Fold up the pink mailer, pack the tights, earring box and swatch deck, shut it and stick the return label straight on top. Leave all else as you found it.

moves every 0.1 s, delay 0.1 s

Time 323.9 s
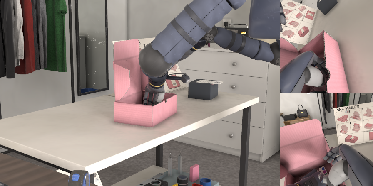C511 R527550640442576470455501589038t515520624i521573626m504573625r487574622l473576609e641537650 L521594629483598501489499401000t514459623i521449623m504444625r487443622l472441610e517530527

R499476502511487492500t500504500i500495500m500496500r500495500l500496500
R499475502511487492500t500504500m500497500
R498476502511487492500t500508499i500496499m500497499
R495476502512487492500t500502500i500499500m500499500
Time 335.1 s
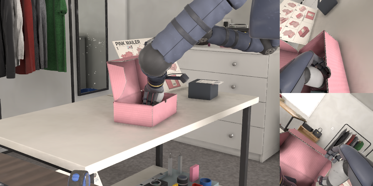C511 R518543643452585524424447538055t515513624i521584625m504584625r487581622l472583609e632529657 L520594628483599501488499401004t515463624i521444624m504444625r487443622l472441610e516529527

R499485501491500483500t500498500
R496484500491500483500
R491482498492500483500i501499500m499501500 Li503474505
R484480494492500483500
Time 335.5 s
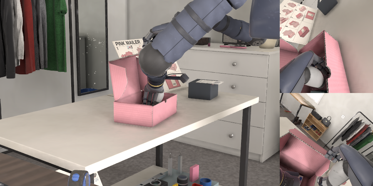C511 R519535641477597511414475544058t515511624i521583625m504585626r487583622l472585609e622521661 L520594628483599501488499401004t515463624i521444624m504444625r487443622l472441610e517529527

R477479492491500483500 Li503475505
R467485495492500484500m500500501
R459493500493500485500m500498500
R455501504493500487500i499500500 Li502473503
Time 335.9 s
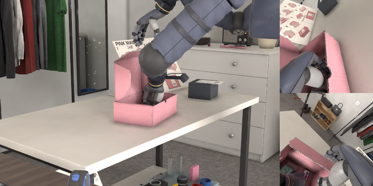C511 R510527637502600499411502545058t515511624i522583625m503585626r487583622l472585609e603510657 L520594628483599501488499401003t515463624i521445626m504444625r487443622l472441610e516529527

R453506507494500489500e459467475
R465507508496500493500e471473481
R483504506e488487492
hold
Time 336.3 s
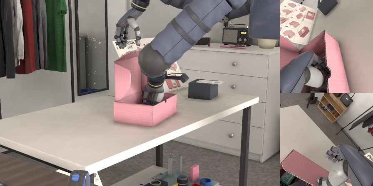C511 R495528638517598492412519544057t515511624i521583625m504584625r487583622l472585609e586497647 L520594628483599501488499401003t515463624i521444625m504444625r487443622l472441610e517529527

Li503473504
hold
R497504504
R497505503 L499515496
